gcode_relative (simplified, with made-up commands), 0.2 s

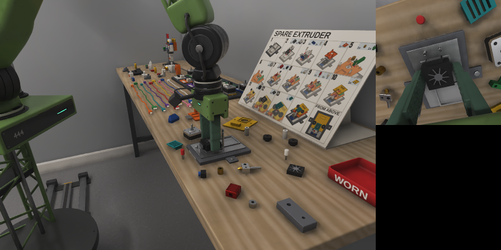R 771 -76 22, 1 1 -100, -51 86 0, 46. Base. Camera 846 -644 317, -21 90 -38, 98 20 -7

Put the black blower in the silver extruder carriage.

G91 G1 X0.0 Y0.0 Z0.0 A0.0 B0.0 C0.0 S54.0
